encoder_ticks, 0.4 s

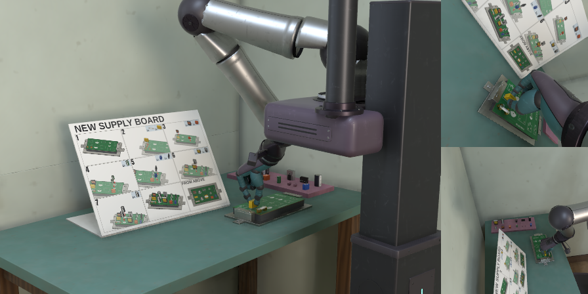R joints -32 77 -25 132 -2 -62 18, 380 -10 54, 7 -22 -97, 98 22 2, 1, tips 16 35 125, 16 57 126, 7 44 68, -10 41 61, -22 40 55. Torso joints 865. Base. Camera -822 1010 513, 78 -59 -20, -60 -80 0
1681,2925,1762,3554,2028,1342,2256,1,16,35,125,16,57,126,7,44,68,-10,41,61,-22,40,55,865,0,0,2048

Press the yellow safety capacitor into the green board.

1685,2931,1761,3547,2026,1343,2256,0,17,40,123,17,51,124,7,44,69,-10,40,61,-21,40,55,865,0,0,2048
